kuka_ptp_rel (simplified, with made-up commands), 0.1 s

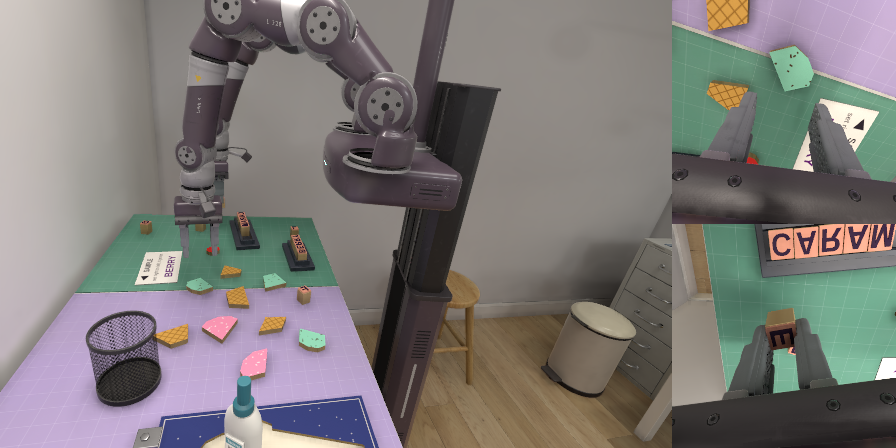R joints 3 46 29 86 0 19 -26, 457 -208 993, -1 0 -100, -40 92 0, 23. L joints -12 47 26 96 -1 11 -60, 418 115 986, 0 0 -100, 96 30 0, 49. Torso joints 925. Base. Camera 196 852 1392, -10 -91 -39, -99 6 11

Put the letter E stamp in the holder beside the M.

R: PTP_REL {A1 -1.41, A2 -1.48, A3 1.07, A4 2.08, A5 -0.54, A6 -1.78, A7 -6.63}
R: GRIP(0.0)
